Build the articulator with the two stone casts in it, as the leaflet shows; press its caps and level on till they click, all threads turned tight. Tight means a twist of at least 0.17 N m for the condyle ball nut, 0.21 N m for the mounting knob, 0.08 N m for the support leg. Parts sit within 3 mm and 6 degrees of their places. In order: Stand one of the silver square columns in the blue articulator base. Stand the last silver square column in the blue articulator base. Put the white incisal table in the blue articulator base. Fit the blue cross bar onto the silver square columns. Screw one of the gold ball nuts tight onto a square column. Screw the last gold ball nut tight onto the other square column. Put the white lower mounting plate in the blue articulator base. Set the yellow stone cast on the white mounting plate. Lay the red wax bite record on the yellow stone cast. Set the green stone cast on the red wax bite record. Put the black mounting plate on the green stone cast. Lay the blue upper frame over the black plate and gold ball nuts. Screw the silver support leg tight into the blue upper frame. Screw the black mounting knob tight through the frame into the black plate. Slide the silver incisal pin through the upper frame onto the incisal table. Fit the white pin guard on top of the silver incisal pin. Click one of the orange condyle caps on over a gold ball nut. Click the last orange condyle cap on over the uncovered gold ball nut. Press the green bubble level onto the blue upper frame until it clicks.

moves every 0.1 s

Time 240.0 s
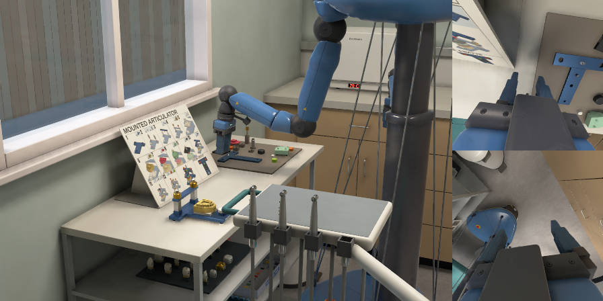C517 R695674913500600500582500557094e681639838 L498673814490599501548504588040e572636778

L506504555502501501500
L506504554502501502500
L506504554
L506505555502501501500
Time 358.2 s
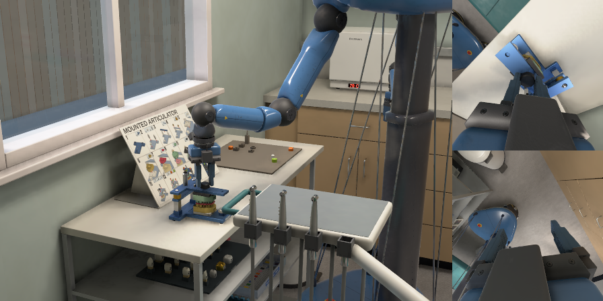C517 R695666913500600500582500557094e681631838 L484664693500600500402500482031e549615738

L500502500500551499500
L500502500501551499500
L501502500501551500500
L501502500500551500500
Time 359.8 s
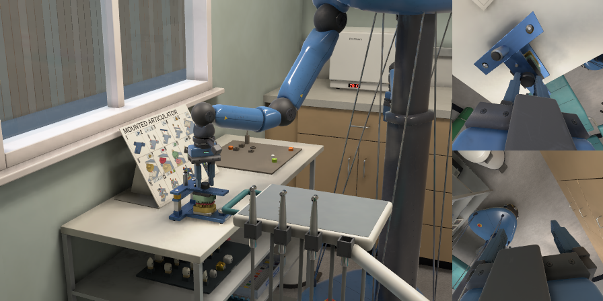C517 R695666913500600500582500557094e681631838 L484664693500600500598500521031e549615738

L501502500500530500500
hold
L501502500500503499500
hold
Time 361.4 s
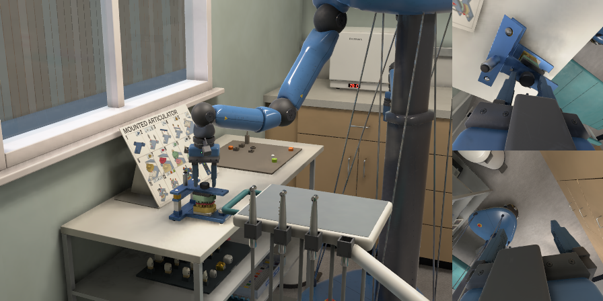C517 R695666913500600500582500557094e681631838 L484664693500600500600500495047e549615738

L503481517500502501500
L506484534501503502484
L509491545501504503500
L510497551502505504500
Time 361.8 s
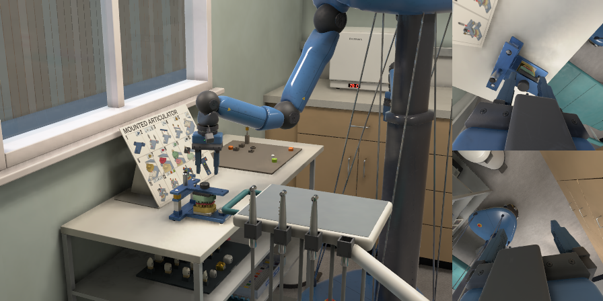C517 R695666913500600500582500557094e681631838 L486657703498600500600502491047e554620745

L510501553502505503500
L510502553502505503500
L510503553502505503500
L510503553503505503500
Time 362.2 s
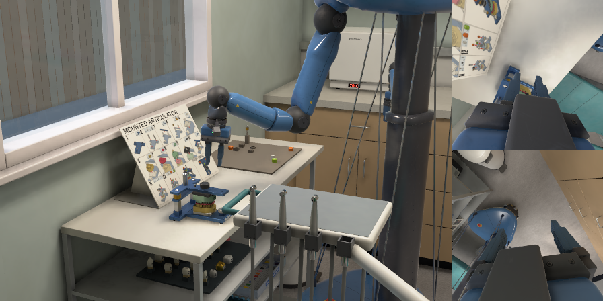C517 R695666913500600500582500557094e681631838 L491658729492600503598509483031e565627757

L510502553503505504500
L510502553502505504500
L511502553503505503500
L511502552503505502500
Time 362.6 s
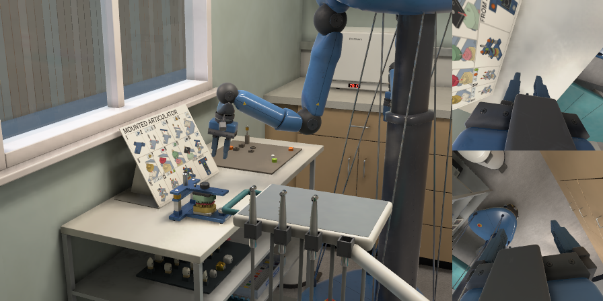C517 R695666913500600500582500557094e681631838 L496658753487599507596515476031e576630765

L510503552503505502500
L510503553503505502500
L510502553502505501500
L510502552502506501500
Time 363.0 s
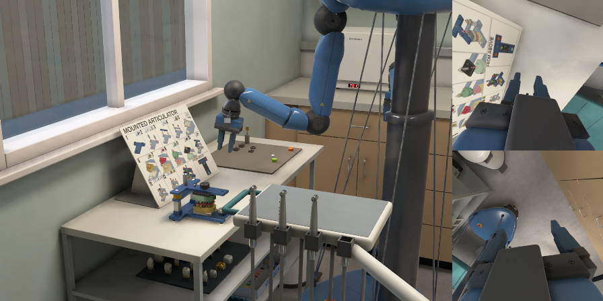C517 R695666913500600500582500557094e681631838 L500659773485598511594518470031e584631768

L511502552503506500500
L511502553503505500500
L511502553502505499500
L511503552502505499500
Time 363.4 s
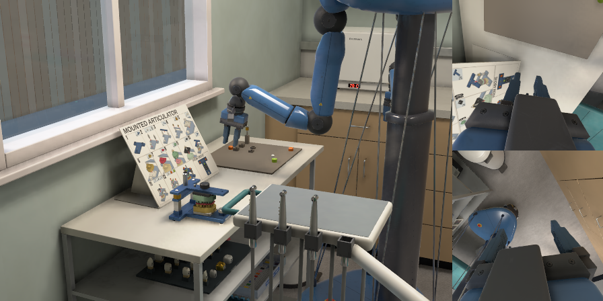C517 R695666913500600500582500557094e681631838 L505660796485598514591519463031e585631770

L511502553502505499500
L511502553502505498500
L511502553501505497500
L511502553501505497500
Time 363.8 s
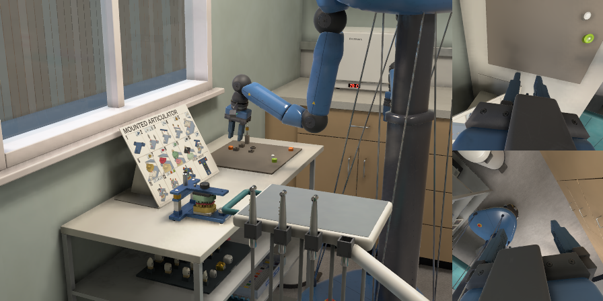C517 R695666913500600500582500557094e681631838 L511661823490598517588517455031e581631774

L511502553501505497500
L511502553501505496500
L512502553501505496500
L512502552500505496500
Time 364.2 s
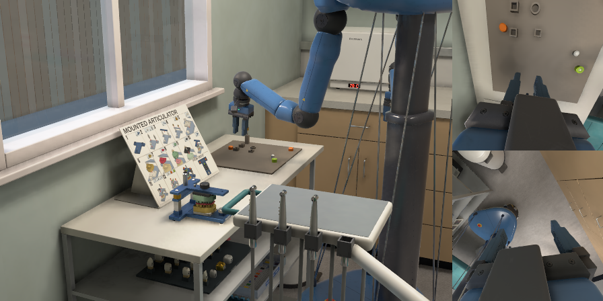C517 R695666913500600500582500557094e681631838 L515662843495598518585513450031e574628784

L512501552500505496500
L511501552500505496500
L511502552499505496500
L512501552499506496500
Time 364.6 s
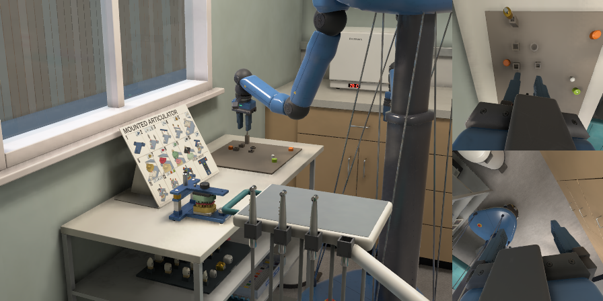C517 R695666913500600500582500557094e681631838 L521664869504599516581506442031e568623799

L512501552500505497500
L511501550500505497500
L509501543500504497500
L508500535500503498500
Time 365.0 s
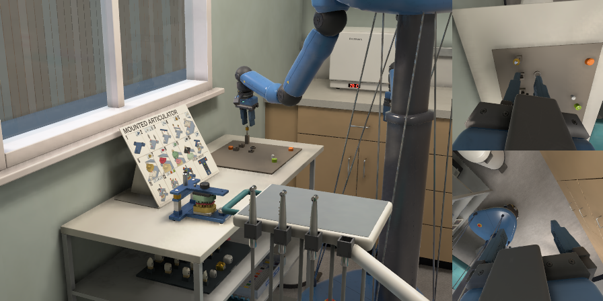C517 R695666913500600500582500557094e681631838 L526665891510599514577501436031e563613815

L506500524500502499500
L503499515500502499500
L501500508
L500499504
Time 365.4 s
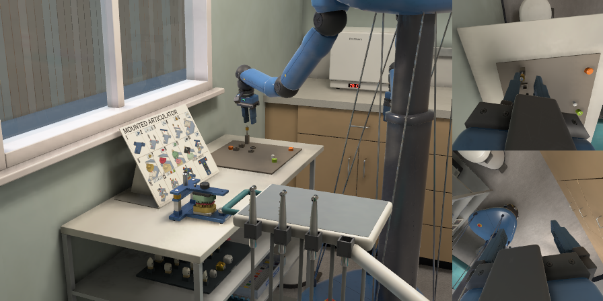C517 R695666913500600500582500557094e681631838 L528665898512598513575500434031e561608821

hold
L500500501
hold
hold
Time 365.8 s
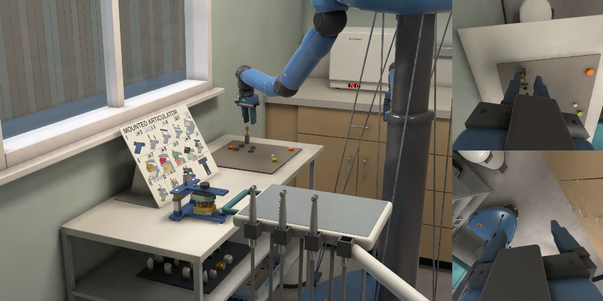C517 R695666913500600500582500557094e681631838 L528665899512598513575500434031e561607822

hold
hold
L500499499
L501499499
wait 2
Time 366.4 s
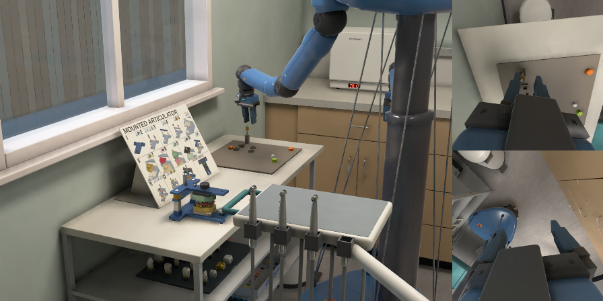C517 R695666913500600500582500557094e681631838 L528665899512598513575500434031e561608821

hold
L495503500
L491507501500499500500
L492512501
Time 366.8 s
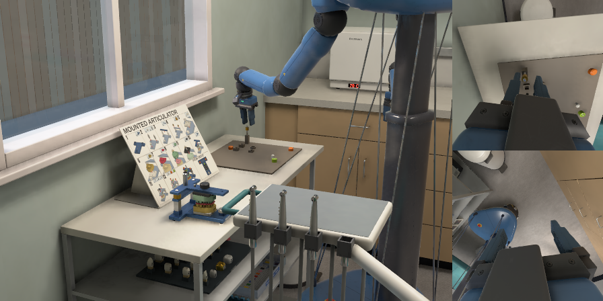C517 R695666913500600500582500557094e681631838 L526667899512598514576500435031e560607822

L495516501
L498514500
L500508500
L500504500
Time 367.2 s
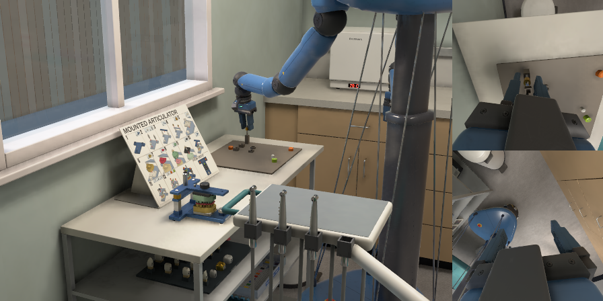C517 R695666913500600500582500557094e681631838 L525672899512598513576500435031e559605823

hold
hold
L500499500500500500479
hold
hold
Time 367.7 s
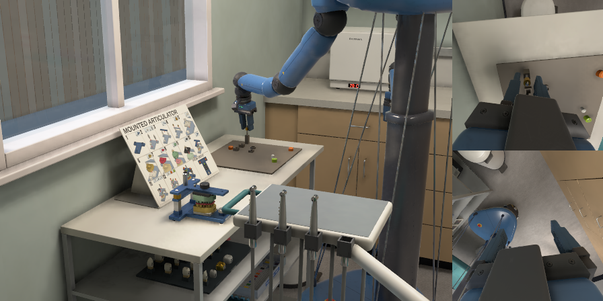C517 R695666913500600500582500557094e681631838 L525672899512598513576500435031e559605823

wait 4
L500500500500500500495
hold
hold
L500491500
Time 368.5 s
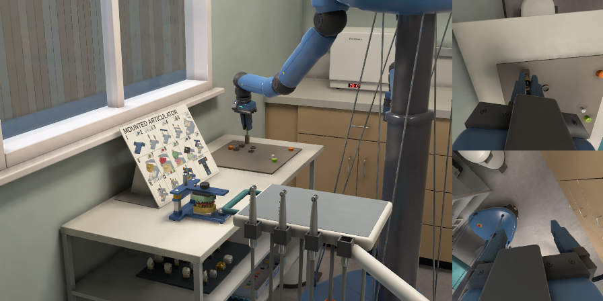C517 R695666913500600500582500557094e681631838 L525672899512598513576500435014e559605823

L500481499
L500469498
L499461496500498500500
L497461482501492501500
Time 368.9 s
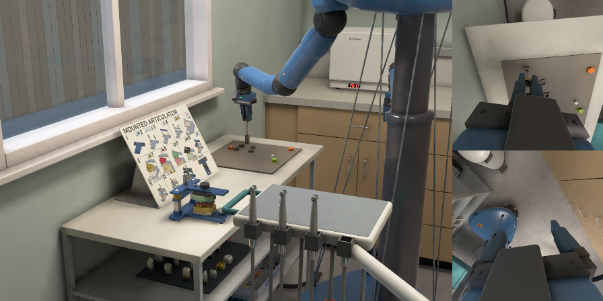C517 R695666913500600500582500557094e681631838 L525662899511598514576501435014e560607822

L495468466502487502500
L493480455503483503500
L492491449503480503500
L492497447503479502500
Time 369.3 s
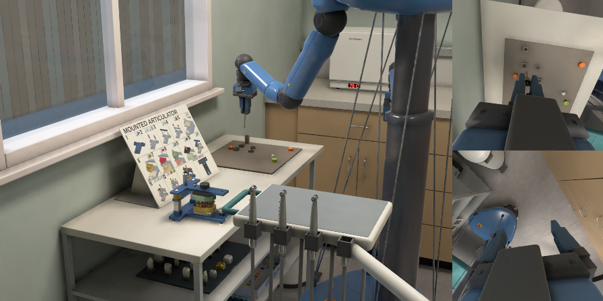C517 R695666913500600500582500557094e681631838 L522650880502598521590507457014e564618807

L492499447503479502500
L492500446503479502500
L491500446503479502500
L491500446503479502500
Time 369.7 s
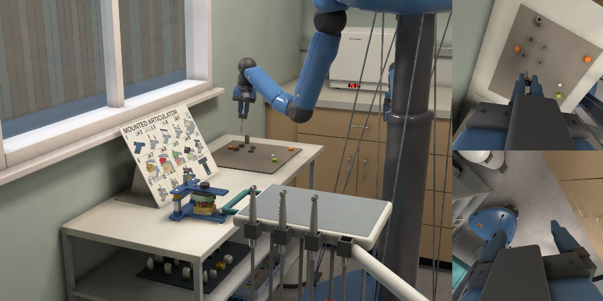C517 R695666913500600500582500557094e681631838 L518649857492596525599512488014e572627789

L492500446502479501500
L492500445501479501500
L491500445501479501500
L491500445501478501500
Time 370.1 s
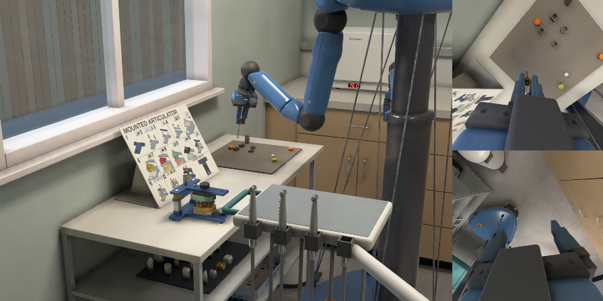C517 R695666913500600500582500557094e681631838 L514648832482595524597513520014e581631776

L492500445501478501500
L492499445501479501500
L492499445501479501500
L492500444500479500500
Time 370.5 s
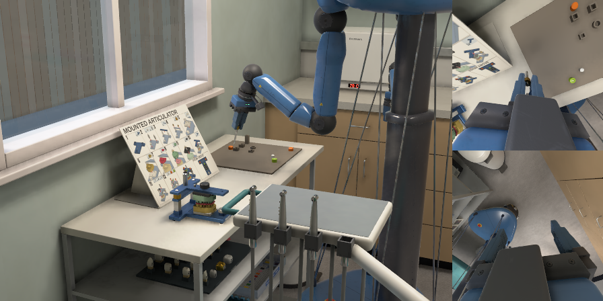C517 R695666913500600500582500557094e681631838 L511648808474595519585513551014e590632769

L492500444500478500500
L492500444500478500500
L492500444500479500500
L492500444500479500500
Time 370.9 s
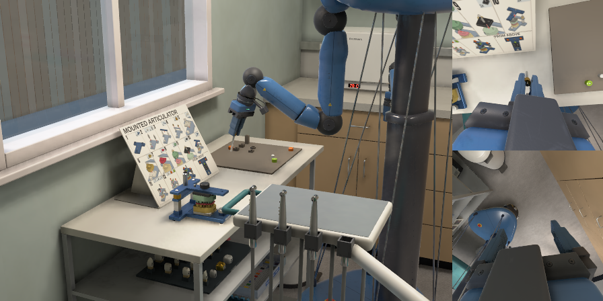C517 R695666913500600500582500557094e681631838 L508648783469594511565512575014e595631768

L492499444500478500500
L493499443500478499500
L493500443500479499500
L493500444501479499500
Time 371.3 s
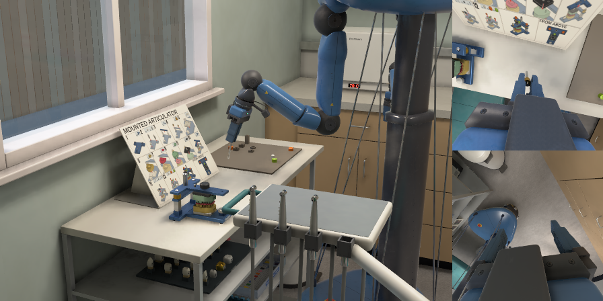C517 R695666913500600500582500557094e681631838 L505647762468595503541511591014e592632768

L493500444501479498500
L493500444502479498500
L494500444502478498500
L494499444502478497500
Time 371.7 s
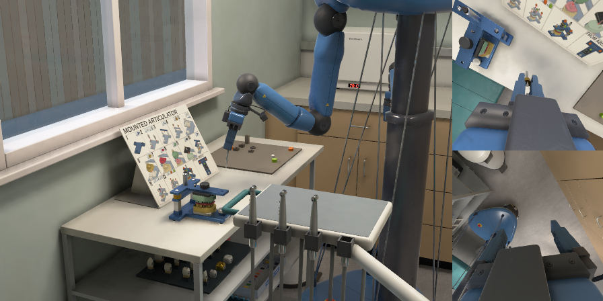C517 R695666913500600500582500557094e681631838 L502647734471596496506506600014e582631764

L494499444502479497500
L494500444502479497500
L494500444502479497500
L494499445503479497500
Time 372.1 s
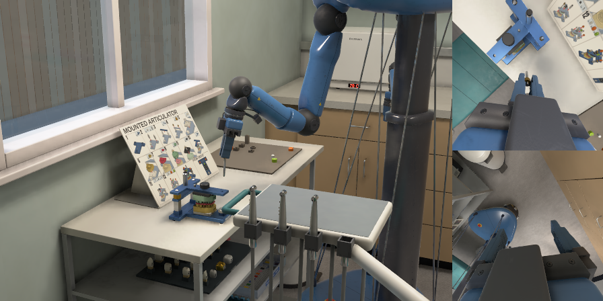C517 R695666913500600500582500557094e681631838 L499647710477597492475503597014e571628754

L495499448503480497500
L496499455502483497500
L496499463501486498500
L497499474501490499500
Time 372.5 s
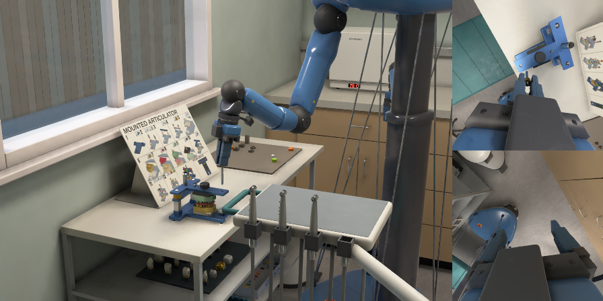C517 R695666913500600500582500557094e681631838 L497646692484598491453500588014e562623742

L499499484501493499500
L499499492
L500500496
L500500499500499500500
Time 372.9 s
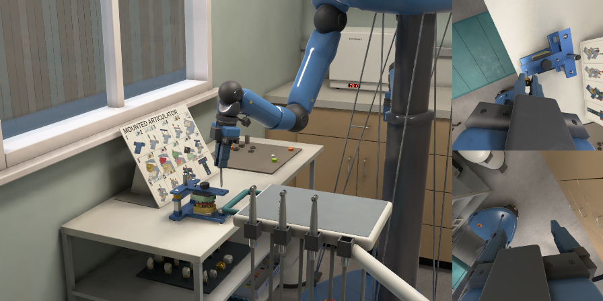C517 R695666913500600500582500557094e681631838 L497646685486598490445500584014e560621739

hold
hold
hold
L501504500500499500500
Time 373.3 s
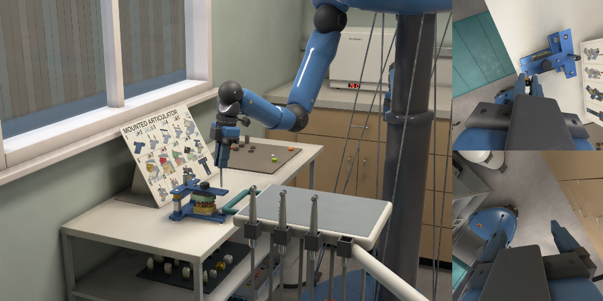C517 R695666913500600500582500557094e681631838 L497647685486598490444500583014e560621739

L502508500
L502508500500499500500
L501506500
L500507500
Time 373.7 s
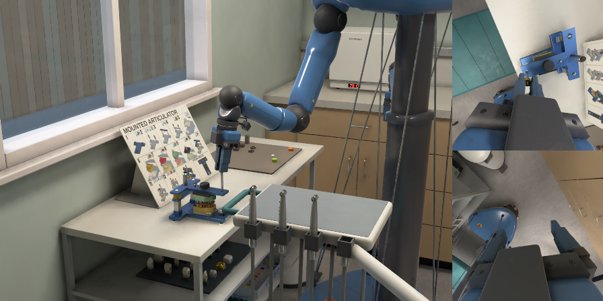C517 R695666913500600500582500557094e681631838 L497650685486599490443500582014e561621740

L500509500
L500512500
L500516500
L500519500
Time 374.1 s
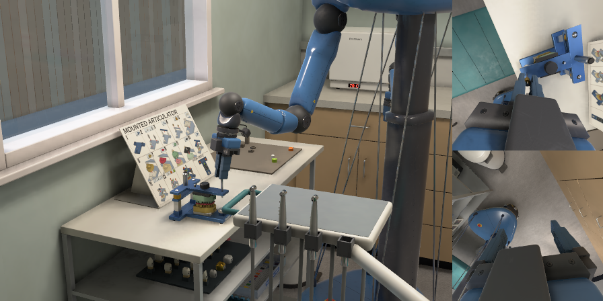C517 R695666913500600500582500557094e681631838 L497657685486599490443500582014e562622741

L501519500
L501517501
L500514502
L500511501
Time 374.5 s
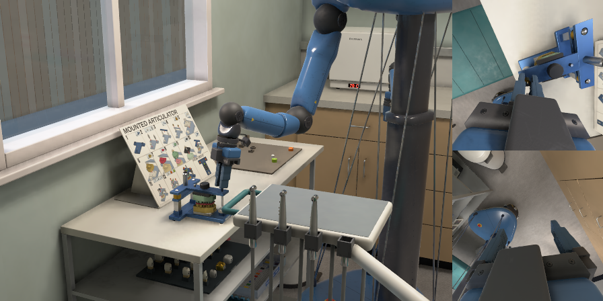C517 R695666913500600500582500557094e681631838 L497664686486598490443500582014e564623743

L501508501
L501504501
hold
hold
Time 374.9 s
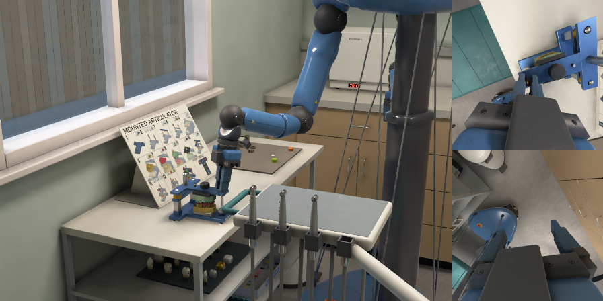C517 R695666913500600500582500557094e681631838 L497665686486598490443500582014e564624744

L500501500500500500517
hold
hold
hold
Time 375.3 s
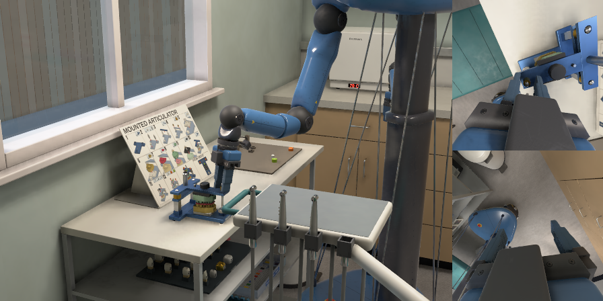C517 R695666913500600500582500557094e681631838 L497666686486598490443500582031e564624744

hold
hold
L500495500
L500487500
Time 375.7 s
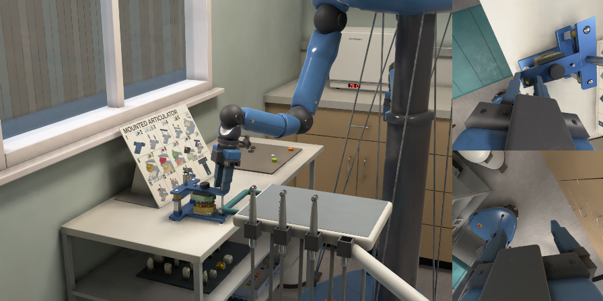C517 R695666913500600500582500557094e681631838 L497665686486598490443500582031e564624744

L500476504500501500500
L500466511501503500500
L500469524500507500500
L500484540500512499500
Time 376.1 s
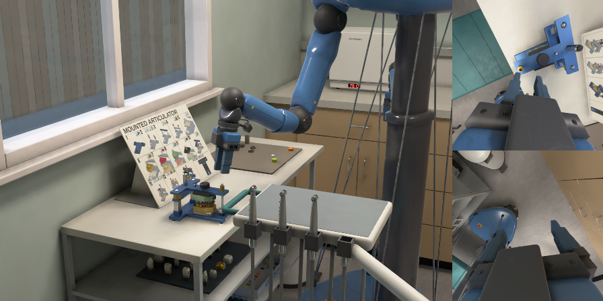C517 R695666913500600500582500557094e681631838 L497652694485598491450500586031e563624744

L501498551501515499500
L500507554500516500500
L501512554500516500500
L502513554501515500500
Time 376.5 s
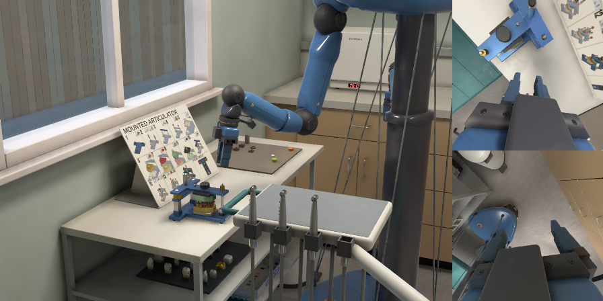C517 R695666913500600500582500557094e681631838 L498654715484598494469501595031e570628755

L503512553501515500500
L504512553501516500500
L506512552501515500500
L508512552500515501500
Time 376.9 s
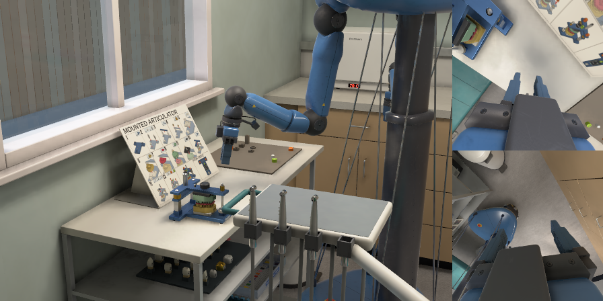C517 R695666913500600500582500557094e681631838 L500660738483599499492500600031e580631764

L510512552500515501500
L512511552501515500500
L514511551501515500500
L515512550501515500500
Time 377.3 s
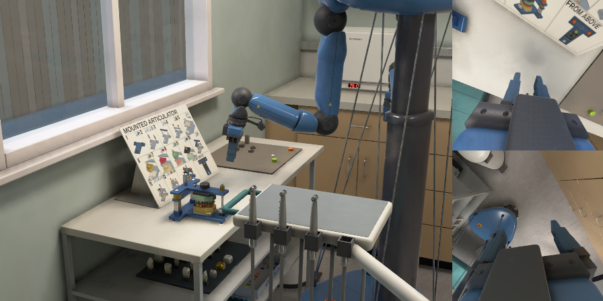C517 R695666913500600500582500557094e681631838 L506665764483598503518501598031e591632768

L517511550501515500500
L519511550501514500500
L521511549501514500500
L523511549501514500500
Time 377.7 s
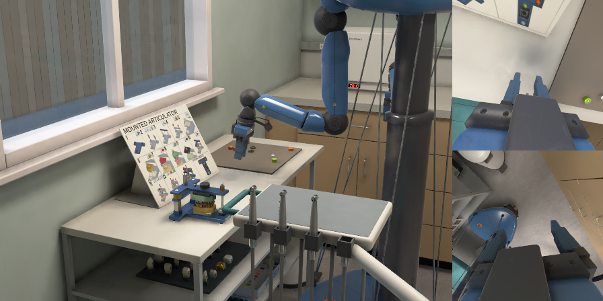C517 R695666913500600500582500557094e681631838 L515670786484598506540501592031e600631767

L524510548501513500500
L525510546501513500500
L527510546501513500500
L528510546501513500500
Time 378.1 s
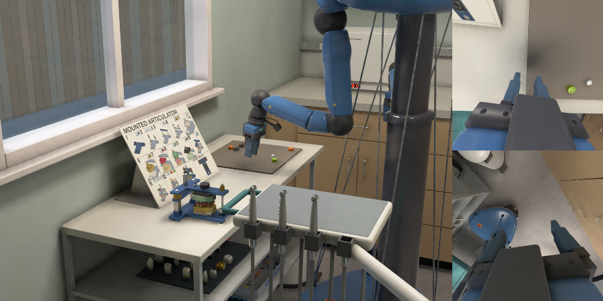C517 R695666913500600500582500557094e681631838 L525674805485598509555501583031e603631762

L529510545501513499500
L530510545501513499500
L529510545501513499500
L528510545500513499500
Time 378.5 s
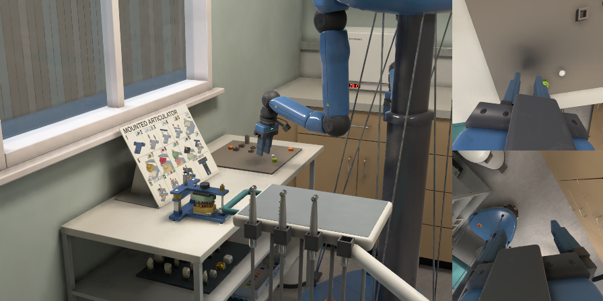C517 R695666913500600500582500557094e681631838 L538679824488598512571500571031e600631760

L525509542500511500500
L522507535501509499500
L517505527501508499500
L512504518501505499500
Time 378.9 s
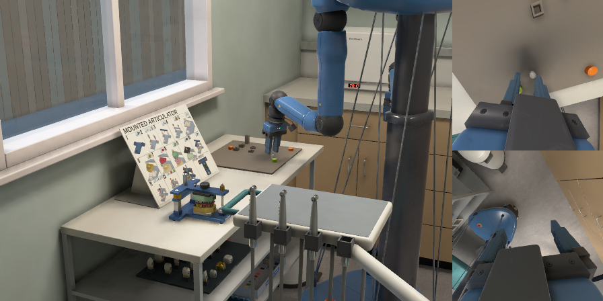C517 R695666913500600500582500557094e681631838 L548682840490599513581501559031e594631763

L507502511501503499500
L503501506500502500500
hold
L500500501
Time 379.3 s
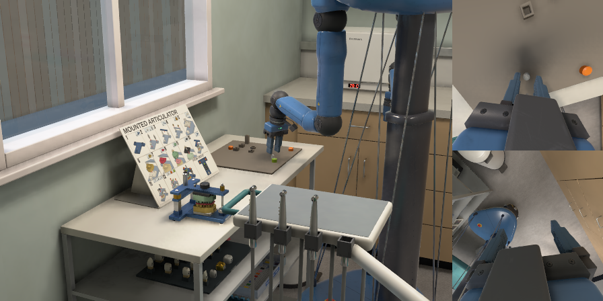C517 R695666913500600500582500557094e681631838 L550683843490599514583500556031e593631765

hold
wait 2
L499506500
L498511501501500500500
L498511501
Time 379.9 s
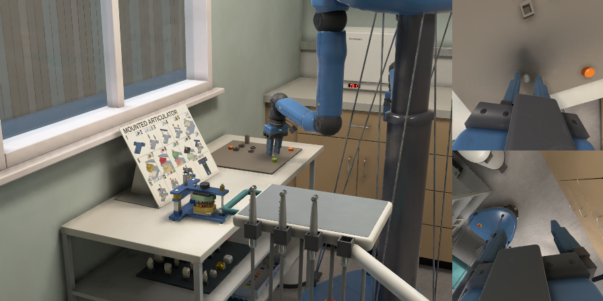C517 R695666913500600500582500557094e681631838 L550685844490598514583500556031e593631765

L499509500
L500505499
hold
hold
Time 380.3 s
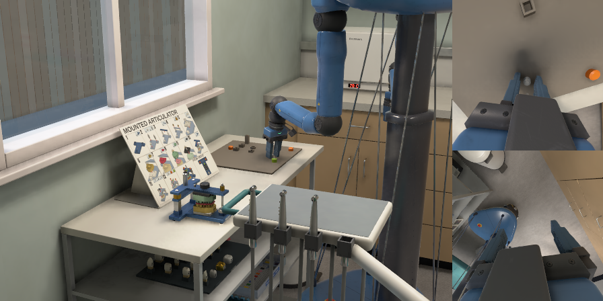C517 R695666913500600500582500557094e681631838 L549688844490598515583500556031e594631765

L500500500500500500469
hold
hold
hold
hold
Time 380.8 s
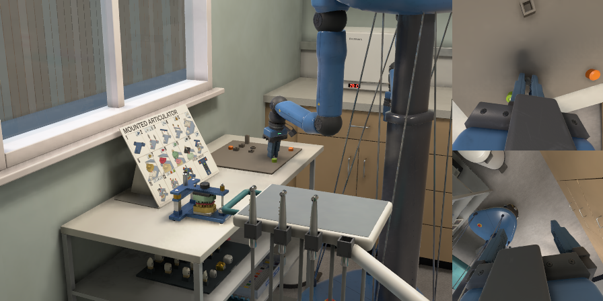C517 R695666913500600500582500557094e681631838 L549688844490598515583500556014e594631765

hold
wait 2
L500492500
L499482499500499500500
L494473492500497500500
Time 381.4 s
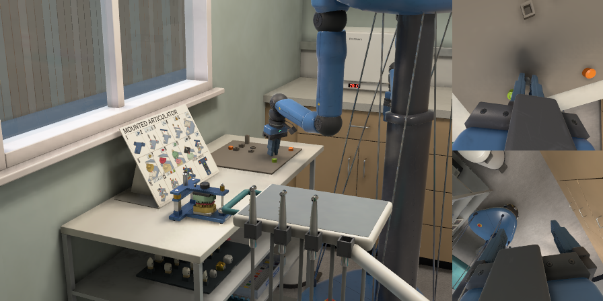C517 R695666913500600500582500557094e681631838 L549684843490598515582500557014e594631765

L489468482500494500500
L482473471500490500500
L475481461499487500500
L471488456499486500500
